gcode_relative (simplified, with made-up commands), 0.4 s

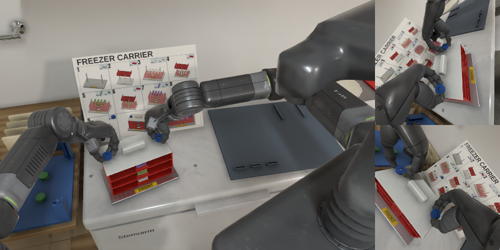R 524 -19 137, -1 0 -100, 97 24 0, 19, tips 15 29 124, 24 62 125, 6 63 125, -10 40 59, -21 40 53. L 544 139 139, 0 0 -100, -40 92 0, 20, tips 15 -27 124, 24 -62 126, 7 -62 125, -10 -40 59, -21 -40 53. Base. Camera -43 246 782, 61 -39 -69, -54 -84 0

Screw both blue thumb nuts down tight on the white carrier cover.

T1 G91 G1 X0.3 Y-0.4 Z0.1 A0.0 B-0.2 C-34.5 S4.8
T1 M100 (thumb) -1.4 -11.2 3.8
T1 M100 (index) 0.6 5.0 1.5
T1 M100 (middle) 0.1 5.8 2.6
T1 M100 (ring) 0.1 0.9 -1.4
T1 M100 (little) -0.4 1.0 -1.7
T2 G91 G1 X-0.3 Y0.4 Z0.1 A-0.2 B-0.1 C-34.0 S4.6
T2 M100 (thumb) -0.3 9.7 3.1
T2 M100 (index) 0.7 -6.6 2.3
T2 M100 (middle) 0.5 -5.5 2.4
T2 M100 (ring) 0.2 -0.6 0.2
T2 M100 (little) 0.0 -0.2 -0.9
